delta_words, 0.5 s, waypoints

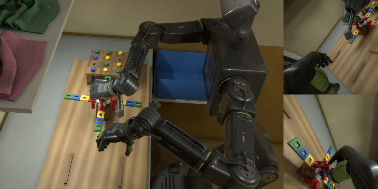R -107 989 1050, 0 82 58, -100 -2 3, 9, tips 15 29 124, 16 61 125, 7 45 63, -11 43 56, -22 42 51. L -27 931 750, 0 100 -2, 89 -1 -46, 66, tips 15 -6 124, 21 -87 125, 4 -87 125, -13 -87 121, -27 -87 110. Base. Camera 1161, 4 67 74, 100 -6 0

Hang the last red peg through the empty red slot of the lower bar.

R right 2 down 20 close 9t501512497i502489497m500500500r500500500l500500500 L right 0 open 1t501500501i500500500m500500500r500500500l500497499 B500500500
